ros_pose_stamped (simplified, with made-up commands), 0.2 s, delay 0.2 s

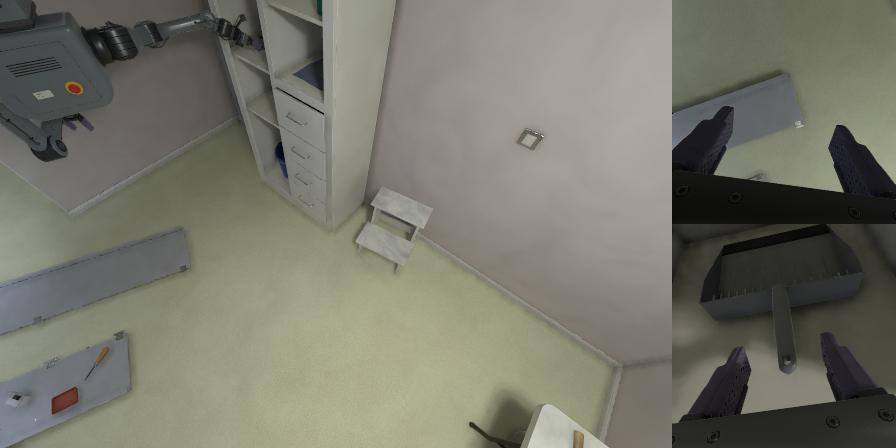R 391 -844 1286, 30 -73 -62, -93 -38 0, 70. L 417 193 1045, 8 -12 -99, -54 -84 5, 94. Base. Camera -1375 -435 2073, 48 -27 -84, -46 -89 2
right_pose: {position: {x: 0.3910, y: -0.8435, z: 1.2858}, orientation: {x: 0.747, y: -0.502, z: 0.362, w: 0.243}}
right_gripper: {position: 0.0698}
left_pose: {position: {x: 0.4170, y: 0.1932, z: 1.0452}, orientation: {x: 0.957, y: -0.280, z: 0.056, w: 0.044}}
left_gripper: {position: 0.0940}
base: {forward: 0.0000, left: 0.0000, turn_left: 0.000}

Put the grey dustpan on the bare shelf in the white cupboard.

right_pose: {position: {x: 0.3592, y: -0.7638, z: 1.2932}, orientation: {x: 0.747, y: -0.502, z: 0.361, w: 0.243}}
left_pose: {position: {x: 0.4170, y: 0.1934, z: 1.0453}, orientation: {x: 0.957, y: -0.280, z: 0.057, w: 0.044}}
base: {forward: -0.0001, left: 0.0001, turn_left: 0.000}
